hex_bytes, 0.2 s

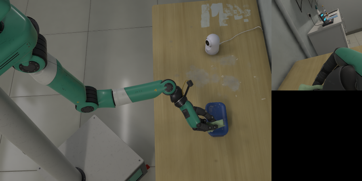R 159 1537 657, 82 57 -6, -7 0 -100, 0, tips 23 50 151, 26 72 154, 9 56 78. Camera 2396, -11 87 48, 99 13 0

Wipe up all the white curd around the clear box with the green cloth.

8047EE735800800800FFF800800800800800800800800800
